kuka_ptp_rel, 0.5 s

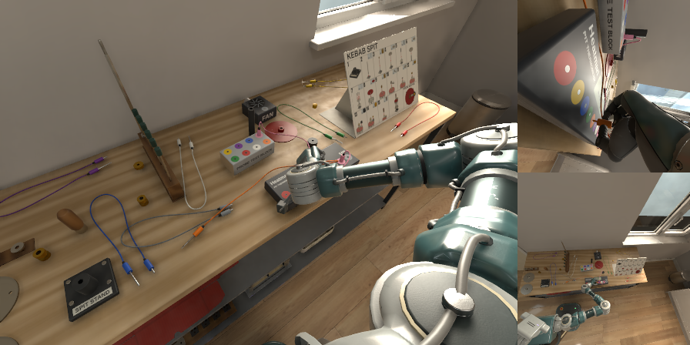R joints 65 77 -100 120 6 -88 52, 434 -453 55, -9 -81 -59, 99 -11 0, 0, tips 17 35 106, 18 56 109, 7 45 63, -10 43 55, -22 42 50. Torso joints 636. Base. Camera 119 -44 594, 57 -33 -76, -51 -86 0

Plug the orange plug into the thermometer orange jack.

PTP_REL {A1 -0.64, A2 -0.69, A3 -0.11, A4 -0.56, A5 0.24, A6 -0.45, A7 0.45}
GRIP(0.0)
SET_thumb({thumb_x 1.9, thumb_y 12.0, thumb_z -10.4})
SET_index({index_x 2.0, index_y -9.3, index_z -10.7})
